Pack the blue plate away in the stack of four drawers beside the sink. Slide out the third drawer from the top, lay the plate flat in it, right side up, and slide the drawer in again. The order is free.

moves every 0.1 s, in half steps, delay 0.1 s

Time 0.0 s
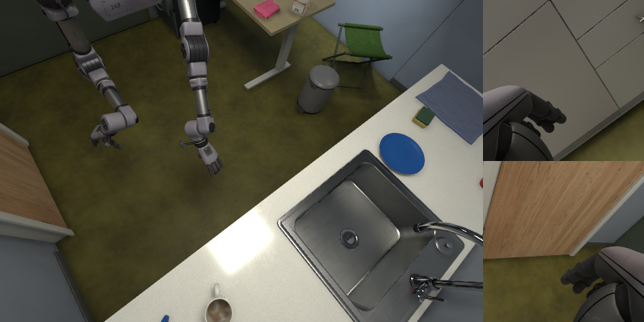C565 R365763381503600496402504518096t515488623i526605624m505606625r484606622l460602603e353709451 L481783368500600500439500579096t515512623i526395624m505394625r484394622l460398603e470673444

hold
L503500500
L516502499494494500500
L538506496484486501500
L562508498477480503500
L588508503469476503500
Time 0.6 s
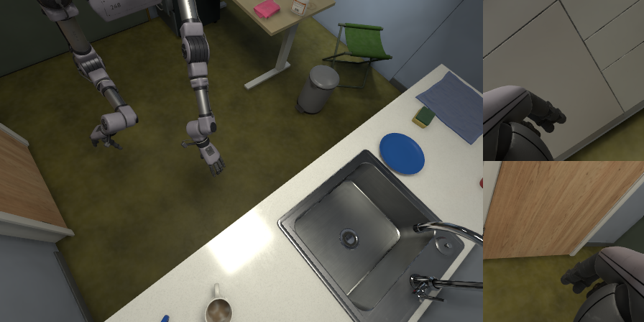C565 R365763380503600496402504518096t515488623i526605624m505606625r484606622l460602603e353709451 L487783367500600492433506574096t515512623i526395624m505394625r484394622l460398603e471678447

L603504511460472503500
L616498523456470504500
L620490539453474504500
L618482552452478503500
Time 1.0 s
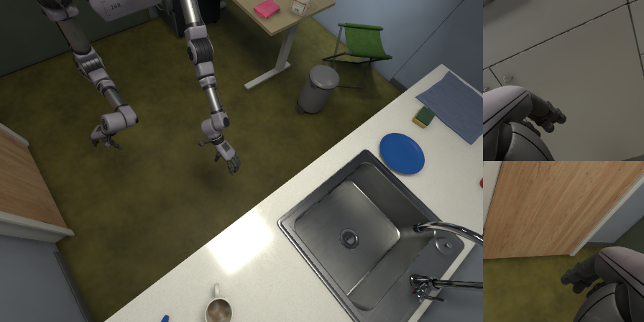C565 R365763380503600496402504518096t515488623i526605624m505606625r484606622l460602603e353709451 L510783370501593464419523555096t515512623i526395624m505394625r484394622l460398603e475690462

L606472561455484503500
L587464566458490503500
L569460564463496503500
L552460561469500503500e497532576
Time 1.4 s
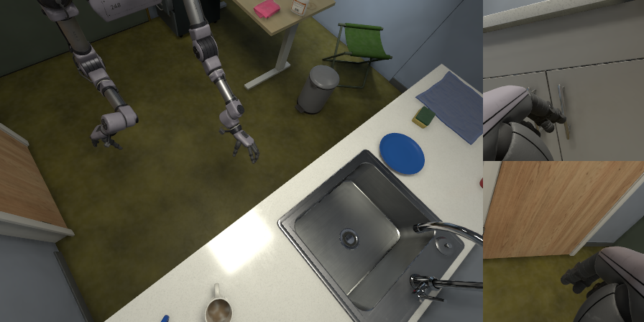C565 R365763381503600496402504518096t515488623i526605624m505606625r484606622l460602603e353709451 L532776382504577436414535537096t515512623i526395624m505394625r484394622l460398603e477700480

L536462551476502504500e494524565
L520470537483502503500e495516547
L511480523490502501500
L504492510
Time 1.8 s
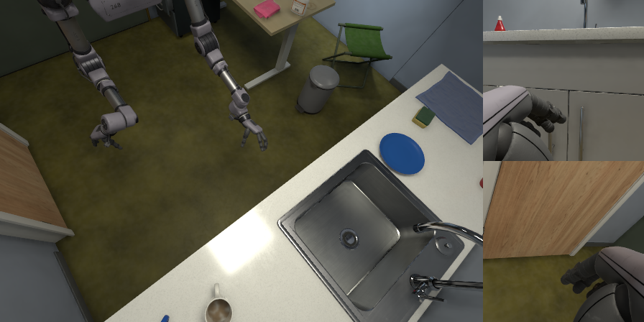C565 R365763381503600496402504518096t515488623i526605624m505606625r484606622l460602603e353709451 L539769392502566425414539532096t515512623i526395624m505394625r484394622l460398603e476704491

L501496501
hold
hold
R501508499500492497500t500501500i500499500m500499500r500499500 L500488497494502506500t500499500i500501500m500501500r500501500
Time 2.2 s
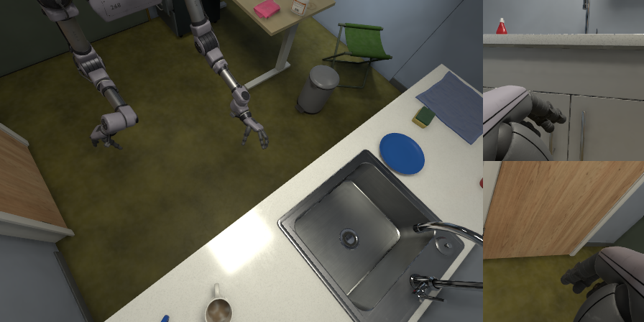C565 R365763380503600496402504518096t515488623i526605624m505606625r484606622l460602603e353709451 L539768392501565424414539532096t515512623i526395624m505394625r484394622l460398603e476704492

R506518497500482492500t500504501i500496501m500496500r500496500l501497502 L500476494487506513500t500496501i500504501m500504500r500504500l501503502
R507524496500474489500t500507501i499493501m500493500r501493500l501495503 L500466494483510517500t500493501i499507501m500508500r501507500l501505503
R510528496499470487500t500509501i499491501m500490500r501491500l502492504 L499460496481512521500t500491501i499509501m500510500r501510500l502508504
R510528496499466487500t500510500i499490500m500489500r501490500l502492504 L496458496480512525500t500490500i499510500m500511500r501511500l502508504
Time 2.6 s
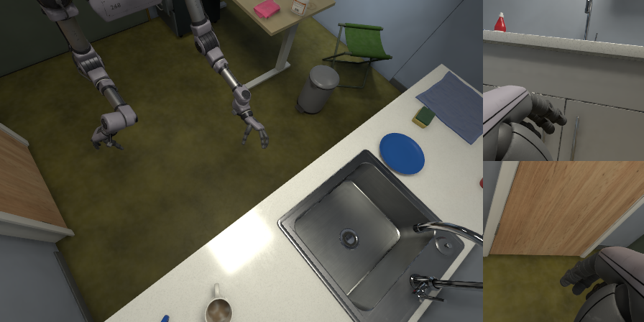C565 R366767380509600497401509506095t515492624i525601625m505603625r484602622l461599605e352709453 L539763391493558419412535533095t515508624i525399625m505398625r484398622l461401605e477704493

R510526496497466489500t500511500i499490500m500489500r501489500l502491503 L494460497481514527500t500489500i499510500m500511500r501511500l502509503
R510524499497468489500t500511500i499490500m500489500r501489500l502491502 L494462500486514528500t500489500i499510500m500511500r501511500l502509502
R511522500497466489500t500511500i499490500m500489500r501489500l502491501 L494462503489514528500t500489500i499510500m500511500r501510500l502509501
R511520500496466490500t500511500i499489500m500489500r501489500l502491500 L491466506493514530500t500489500i499511500m500511500r501511500l502509500
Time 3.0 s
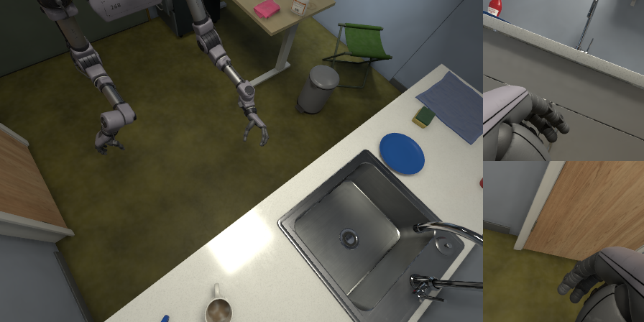C565 R369773379519598500404519478065t515506624i524587626m505587625r486587622l464586609e348708458 L537753390472542414410520539065t515494624i524413626m505413625r486413622l464414609e479704496

R513518501496466490500t500511500i499489500m500489500r501489500l502491500 L491470508494514531500t500489500i499511500m500511500r501511500l502509500
R514518503496466490500t500510500i499489500m500489500r501489500l502490500 L493470510497514531500t500490500i499511500m500511500r501511500l502510500
R514516503493466490500t500509500i500495500m500495500r500495500l501495500 L493472513500512531500t500490500i499511500m500511500r501511500l502510500
R511514506492466491500t500502500i500495500m500495500r500495500l501495500 L493476513503510531500t500491500i499506500m500507500r500505500l502510500
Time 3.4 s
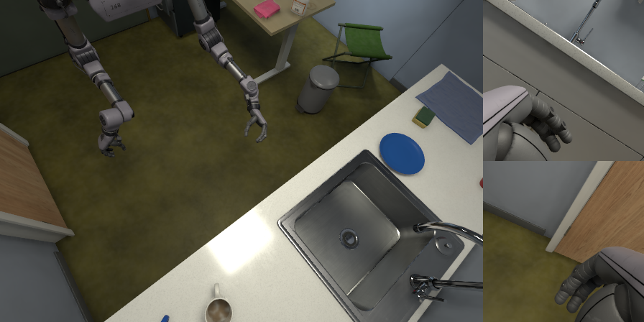C565 R372777380526596503415524453039t515519624i523573626m505573625r487573622l466574609e345706463 L535745392454530416412500548039t515481624i523427626m505427625r487427622l466426609e481704499

R513512507493466493500t500503500 L494478514505510531500t500492500i499506500m500505500r500505500l501505500
R513512507493466493500i500496500m500498500 L496478516508510531500t500497500m500504500r500504500l501504500
R516510507492466491500t500509498i500494498m500497499 L496480516510508533500i500502500m500501500
R513508510490468493500t500501500i500500499m500499500 L497484517513504533500t500495499i500505499m500502500l500501500
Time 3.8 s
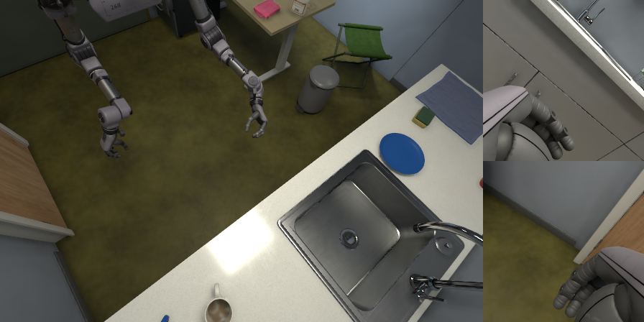C565 R375780381530595505432525431031t515523624i522569626m505570625r487570622l467571609e341704467 L533740396442522421419477554024t515473624i522434626m505434625r488434622l468433609e483704502

R511506511490466493500i500502500 L498486518514504531500t500499500i500501500
R513504513489466494500m500501500 L500488520517502528500t500498499i500502499
R513502513487468496500 L501490521520500528500t500501500i500498500
R514502514487468496500 L503490523520498528500i500499500
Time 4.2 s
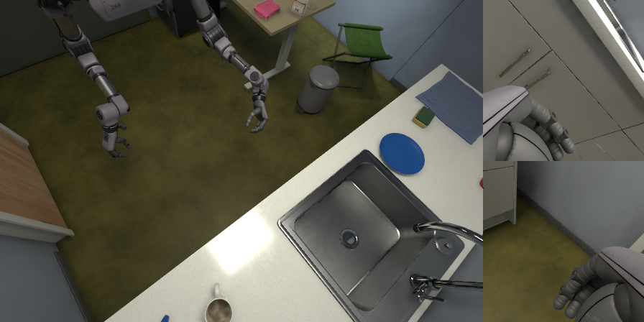C565 R378781384533594505453521414030t515524624i523570625m505570625r487570622l467571609e338702471 L532737400436516425428453551020t515471624i522437625m505435625r488435622l468434609e485703504

R513500516487466496500 L503492523520496528500
R511498517486468494500 L506494523521494527500
R510496518484468496500 L506494523522494523500
R510494518484468496500 L507494524522492523500
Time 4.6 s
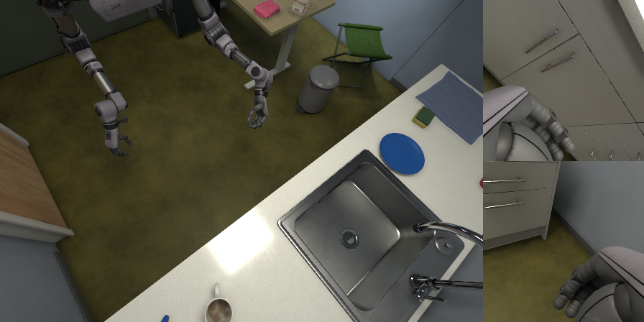C565 R381781387535594504477513404031t515524624i523570625m505570625r487570622l467571609e335699475 L533736405436515425438432539021t515471624i522435625m505436625r488435622l468434609e487703507

R510492518483470497500 L508494526522490523500
R510490518480470497500 L508496526524488521500
R510488521480470497500 L511496526524486519500
R508486523480470497500 L511496526524484519500
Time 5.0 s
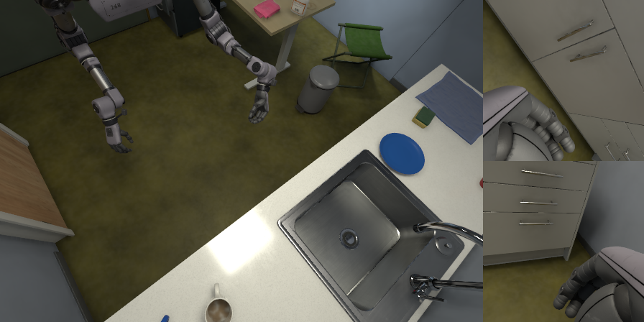C565 R383779391536593499501499400031t515524624i523570625m505570625r487570622l467571609e332696480 L535735411440518422449417520021t515471624i522435625m505436625r488435622l468434609e488702510

R508486523480472497500 L511498526524484516500
R507484524479472496500 L513496527524482516500
R506482525479474496500 L514496528524480516500
R504480527476474496500 L514496528523480514500
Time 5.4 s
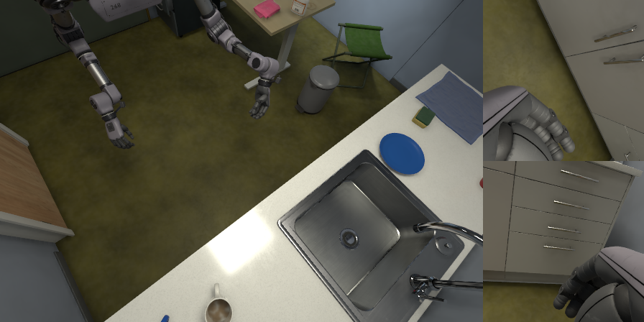C565 R385775396539592493522483404031t515524624i523570625m505570625r487570622l467571609e329692484 L538734417448525418459409498021t515471624i522435625m505436625r488435622l468434609e490701511

R504478527475474497500 L514496531523478511500
R501476527473476498500 L514496531523478511500
R501474527472478497500 L515496530521478510500
R500472528473478496500 L517494531523476509500
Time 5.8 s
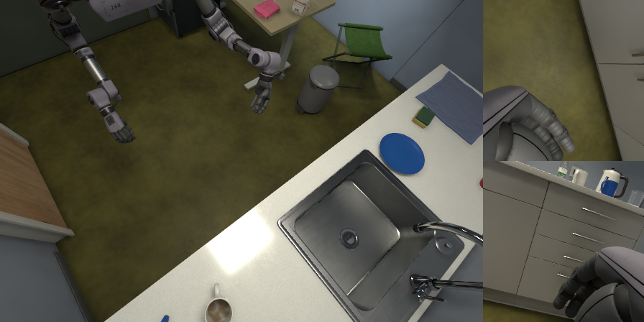C565 R386770402543589482539464415031t515524624i523570625m505570625r487570622l467571609e326688488 L542734424459535416470408476021t515471624i522435625m505436625r488435622l468434609e491701514

R498470530473480496500 L515494533521474507500
R497468528470480496500 L515492533521474507500
R497468528470482496500 L515492533520474506500
R497472525475486497500 L514492526516478504500
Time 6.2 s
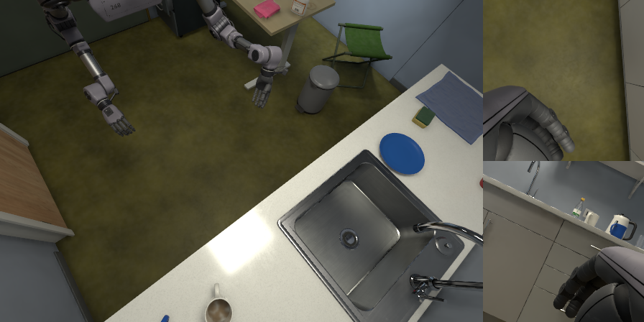C565 R386763407549582470550446432031t515524624i523570625m505570625r487570622l467571609e323684491 L546732431474547416482412456021t515471624i522435625m505436625r488435622l468434609e492700515

R497478520480490497500 L510494521511482503500
R499488510490494499500 L506496511
R500496503497498500500 L501500501501498501500
hold
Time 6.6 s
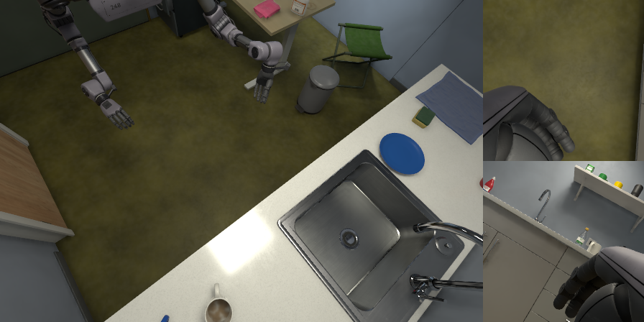C565 R385758411552577464553437443031t515524624i523570625m505570625r487570622l467571609e322682492 L548732435482553417489415449021t515471624i522435625m505436625r488435622l468434609e493700516

hold
L500498500
R500494500e500494497 L500492500e499492499
R500482500e500482497 L500482500e499480499
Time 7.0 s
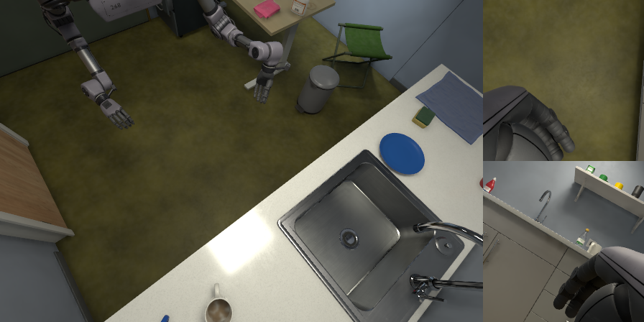C565 R385758411552577464553437443031t515524624i523570625m505570625r487570622l467571609e322682492 L548731435482553417489415448021t515471624i522435625m505436625r488435622l468434609e493699516

R500468500e500468500 L500468500e499468499
R500458500e499460501 L500458500e500462500
R500448500e496454504 L501448501e503458500
R500452500e497456503 L501452501e503458500
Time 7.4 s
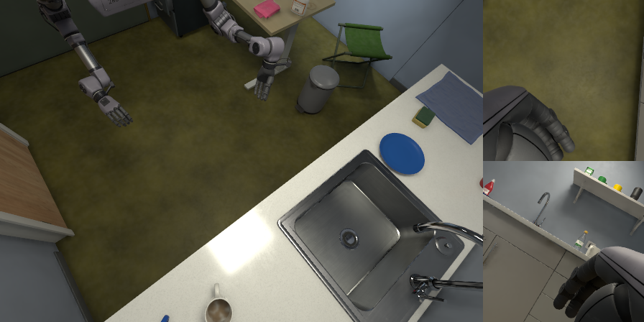C565 R385750411552577464553437443031t515524624i523570625m505570625r487570622l467571609e322673493 L548723435482553417489415448021t515471624i522435625m505436625r488435622l468434609e493691516

R500460500e500462500 L500462500e499462499
R500462500e501462499 L499462499e499462499
R500460500e500460500 L500460500e499460499
R500462500e501462499 L501460501e500460500
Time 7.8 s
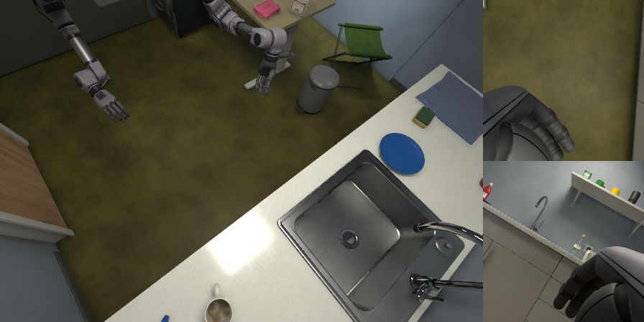C565 R385741411552577464553437443031t515524624i523570625m505570625r487570622l467571609e322664493 L548714435482553417489415448021t515471624i522435625m505436625r488435622l468434609e493682516

R500462500e501460499 L500460500e499460499
R500462500e501460499 L500462500e499460499
R499456499e500458500 L500458500e500458500
R500456500e500458500 L500458500e500458500
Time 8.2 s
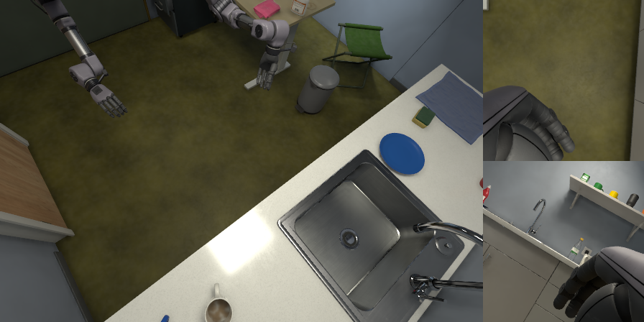C565 R385732411552577464553437443031t515524624i523570625m505570625r487570622l467571609e322655493 L548705435482553417489415448021t515471624i522435625m505436625r488435622l468434609e493673516

R500460500e500460500 L500460500e499460499
R500466500e503464497 L500466500e497462497
R500478500e506472494 L500478500e494468497
L500490500
